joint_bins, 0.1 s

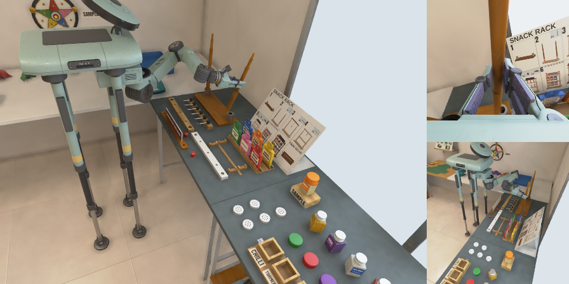R joints -39 107 72 132 136 97 -72, 735 -172 1099, 95 0 -32, -10 -95 -30, 20. Torso joints 618. Base. Camera -57 -1323 1772, 39 68 -62, 89 -44 9

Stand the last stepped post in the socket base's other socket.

129 127 130 129 132 131 122 0 128 128 128 128
